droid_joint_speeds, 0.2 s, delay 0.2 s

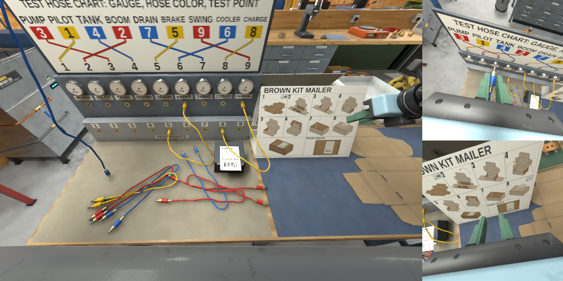R joints 110 82 -82 114 -104 70 -146, 501 -439 261, 57 0 -82, 0 -100 0, 26. L joints 143 49 -82 78 -93 99 -151, 553 373 539, 58 3 -82, 3 -100 -1, 14. Torso joints 477. Base. Head 0 47. Camera 144 0 547, 68 0 -73, 0 -100 0

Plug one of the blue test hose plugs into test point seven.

[0.01, 0.00, 0.01, 0.00, 0.00, 0.01, 0.00, 0.76, 0.02, 0.18, -0.10, 0.87, 0.11, -0.10, 0.74, 1.00, -0.002, 0.000, 0.000, 0.00, 0.00, 0.00]
